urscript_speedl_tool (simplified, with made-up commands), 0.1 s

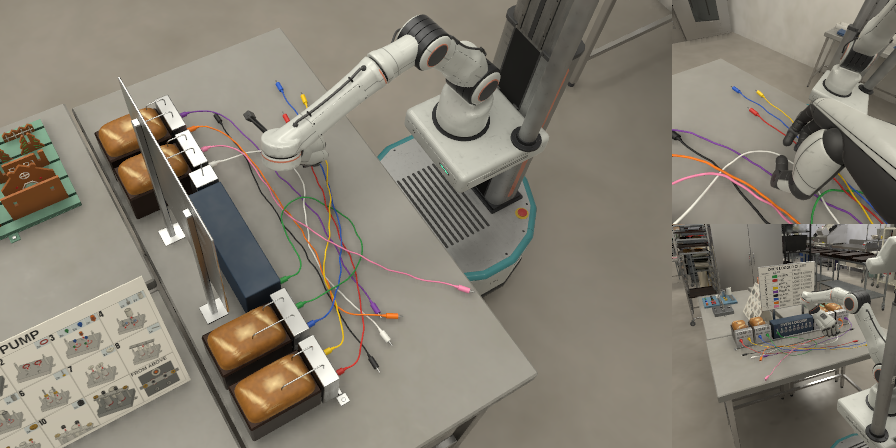R -72 1524 1101, -32 92 21, 72 9 69, 9, tips 24 45 155, 25 89 157, 9 62 105, -14 57 94, -30 56 85. Base. Camera 1583, 3 86 51, 100 -4 0

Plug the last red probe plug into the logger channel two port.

speedl(in_tool([0.136, 0.102, 0.061, -0.38, 0.11, 0.52]), a=5)
rq_move(238)
set_thumb([0.000, 0.000, 0.000])
set_index([0.000, 0.000, 0.000])
set_middle([0.000, 0.000, 0.000])
set_ring([0.000, 0.000, 0.000])
set_little([0.000, 0.000, 0.000])
set_base([0.000, 0.000, 0.00])
